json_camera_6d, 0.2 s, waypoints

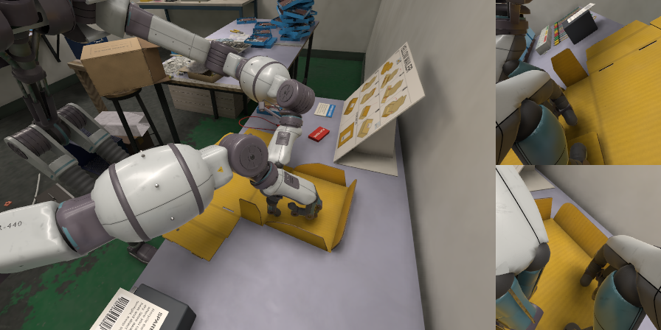R 119 131 597, 6 72 69, 99 6 -15, 39, tips 21 18 146, 22 101 149, 8 54 93. L 83 47 688, 2 79 62, 31 -59 74, 17, tips 24 -32 132, 26 -84 135, 9 -54 93. Base. Camera 533, -5 -72 -70
{"right": {"position": [0.119, 0.131, 0.597], "rotation": [0.151, -0.688, 0.709, 0.987, 0.060, -0.152], "gripper": 0.039, "thumb": [0.021, 0.018, 0.146], "index": [0.022, 0.101, 0.149], "middle": [0.008, 0.054, 0.093]}, "left": {"position": [0.083, 0.047, 0.688], "rotation": [-0.950, -0.178, 0.257, 0.312, -0.590, 0.745], "gripper": 0.017, "thumb": [0.024, -0.032, 0.132], "index": [0.026, -0.084, 0.135], "middle": [0.009, -0.054, 0.093]}, "base": [0.000, 0.000, 0.000]}

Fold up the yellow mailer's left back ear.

{"right": {"position": [0.120, 0.147, 0.612], "rotation": [0.142, -0.688, 0.712, 0.989, 0.069, -0.131], "gripper": 0.040, "thumb": [0.019, 0.019, 0.146], "index": [0.023, 0.104, 0.151], "middle": [0.008, 0.054, 0.093]}, "left": {"position": [0.086, 0.041, 0.685], "rotation": [-0.950, -0.181, 0.254, 0.312, -0.590, 0.745], "gripper": 0.019, "thumb": [0.024, -0.029, 0.133], "index": [0.025, -0.086, 0.135], "middle": [0.009, -0.054, 0.093]}, "base": [0.000, 0.000, 0.000]}
